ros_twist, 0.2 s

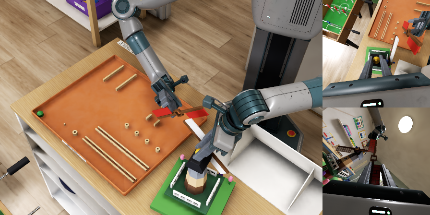R 611 -277 1028, 79 38 48, -8 -71 70, 36. L 769 -123 1077, 5 -40 -91, -99 -13 0, 25. Base. Camera 1408 9 2042, -60 -24 -77, -38 93 1

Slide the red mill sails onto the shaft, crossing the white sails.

right_twist: {linear: {x: 0.035, y: 0.246, z: -0.007}, angular: {x: -0.03, y: -0.09, z: 0.00}}
right_gripper: {position: 0.026}
left_twist: {linear: {x: 0.000, y: 0.000, z: 0.000}, angular: {x: 0.00, y: 0.00, z: 0.00}}
left_gripper: {position: 0.014}
cmd_vel: {linear: {x: 0.000, y: 0.000}, angular: {z: 0.00}}
